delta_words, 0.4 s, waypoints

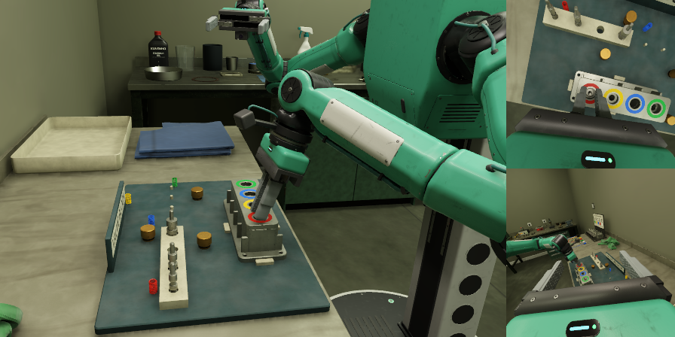R -40 62 1040, -16 13 -98, -99 -1 16, 110. L 23 335 667, -32 94 -9, -25 1 97, 17. Camera 424, 1 36 93, 100 -3 0

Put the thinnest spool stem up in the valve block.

R right 0 L left 7 up 28 near 8 ccw 1 open 3
